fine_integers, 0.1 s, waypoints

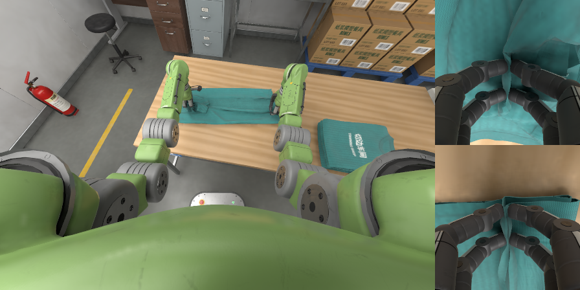R 612 -327 821, 0 0 -100, -100 0 0, 1, tips 19 -9 144, 18 7 143, -18 8 144, -18 -8 144. L 668 170 824, 14 0 -99, -99 -10 -14, 0, tips 18 8 144, 18 -7 143, -18 -8 144, -18 8 144. Base. Head 0 66. Camera 94 -1 1510, 40 0 -91, 0 -100 0
61216,-32698,82130,-22164,22236,-25,62,1874,-943,14417,1842,719,14312,-1842,767,14372,-1842,-832,14373,66769,17012,82421,-22541,20456,-1519,0,1843,842,14378,1842,-693,14260,-1842,-790,14374,-1842,783,14372,0,0,0,8,11517

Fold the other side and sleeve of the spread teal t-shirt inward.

61211,-32690,82044,-22169,22238,-17,0,1874,-1247,14418,1842,921,14315,-1842,920,14273,-1842,-933,14274,66748,17048,82381,-22487,20576,-1459,0,1843,1247,14431,1842,-993,14314,-1842,-941,14326,-1842,934,14324,-5,1,0,124,11332
